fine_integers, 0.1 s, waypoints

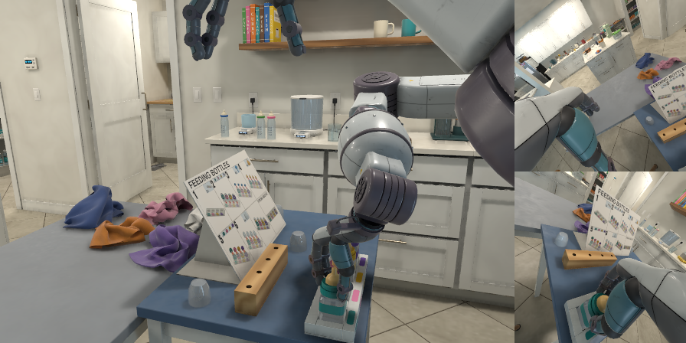R 601 39 102, -1 -1 -100, 64 -77 0, 47, tips 21 24 153, 30 91 155, 6 91 155. L 715 213 569, 0 0 -100, -100 0 0, 119, tips 22 14 152, 30 -130 154, 6 -130 154. Base. Camera 529 785 535, 29 -93 -25, -96 -29 -2
60087,3938,10185,29514,10621,-133,4658,2142,2401,15311,2996,9064,15476,607,9134,15480,71510,21285,56851,22221,-22202,-6,11900,2156,1355,15194,2992,-12968,15357,582,-13018,15446,0,0,0

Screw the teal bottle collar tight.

60074,3895,10162,29549,10649,-163,3191,2242,4000,15011,2997,8062,15276,607,8533,15279,71522,21279,56838,22220,-22201,-6,11900,2156,1355,15194,2992,-12968,15357,582,-13018,15446,-44,46,3
